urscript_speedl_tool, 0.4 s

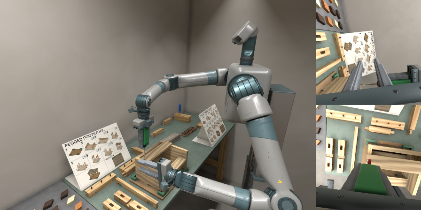R -75 534 924, 0 100 1, 59 -1 81, 42. L -78 563 765, -81 11 57, -8 -99 7, 34. Base. Camera 823, 0 31 95, 100 -1 0

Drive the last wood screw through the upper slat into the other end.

speedl(in_tool([0.000, 0.000, 0.002, 0.00, 0.00, 0.00]), a=5) # right
rq_move(192) # right
speedl(in_tool([0.000, 0.000, 0.000, 0.00, 0.00, 0.00]), a=5) # left
rq_move(188) # left
set_base([0.000, 0.000, 0.000])
